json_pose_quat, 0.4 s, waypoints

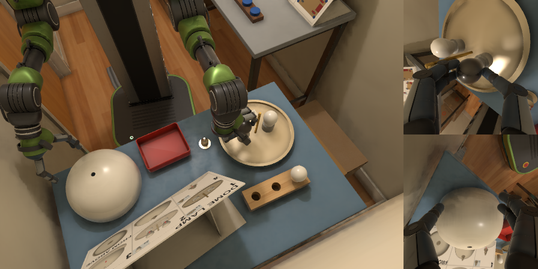R 521 -213 82, 13 20 -97, -86 51 -1, 99, tips 0 -59 146, 12 58 147, -12 58 147. L 530 342 87, -24 52 -82, 33 -75 -57, 38, tips 0 28 144, 12 -27 146, -12 -28 146. Base. Camera 933 168 868, -46 5 -89, 20 98 -5
{"right": {"position": [0.521, -0.213, 0.082], "rotation": [0.104, -0.493, 0.862, 0.055], "gripper": 0.099, "thumb": [0.000, -0.059, 0.146], "index": [0.012, 0.058, 0.147], "middle": [-0.012, 0.058, 0.147]}, "left": {"position": [0.530, 0.342, 0.087], "rotation": [0.293, -0.933, -0.199, 0.065], "gripper": 0.038, "thumb": [0.000, 0.028, 0.144], "index": [0.012, -0.027, 0.146], "middle": [-0.012, -0.028, 0.146]}, "base": [0.000, 0.000, 0.000]}

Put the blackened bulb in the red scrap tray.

{"right": {"position": [0.521, -0.212, 0.082]}, "left": {"position": [0.531, 0.345, 0.096], "rotation": [0.247, -0.783, -0.544, 0.174], "gripper": 0.024, "thumb": [0.000, 0.001, 0.134], "index": [0.012, -0.006, 0.139], "middle": [-0.012, -0.006, 0.139]}}
